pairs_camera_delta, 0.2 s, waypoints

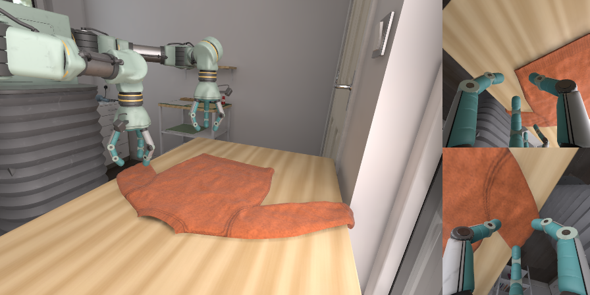R -241 31 632, -4 95 32, -89 -18 42, 60, tips 0 -38 146, 33 19 147, -33 19 147. L -52 -76 784, -4 95 31, 90 17 -40, 49, tips 0 33 147, 28 -16 147, -28 -16 147. Base. Camera 1050, 5 -95 -32

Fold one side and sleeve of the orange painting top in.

R: position x=+0 y=+11 z=+3 grip=+1 thumb thumb_x=+0 thumb_y=+0 thumb_z=+0 index index_x=+0 index_y=+0 index_z=+0 middle middle_x=+0 middle_y=+0 middle_z=+0 | L: position x=+0 y=+0 z=+0 grip=+1 index index_x=+0 index_y=+0 index_z=+0 middle middle_x=+0 middle_y=+0 middle_z=+0
